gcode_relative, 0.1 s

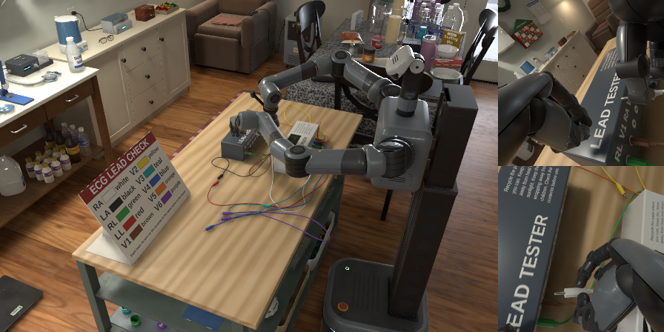R 612 -197 100, 36 39 -85, -37 -77 -52, 0, tips 14 35 108, 25 54 110, 6 45 63, -14 43 56. L 694 -146 124, 15 -25 -96, -52 80 -29, 0, tips 16 -41 122, 24 -52 125, 6 -51 125, -13 -52 121. Base. Camera 218 1480 1129, 21 -79 -57, -97 -26 0

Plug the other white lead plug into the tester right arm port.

T1 G91 G1 X0.0 Y0.0 Z0.0 A0.0 B0.0 C0.0 S0.6
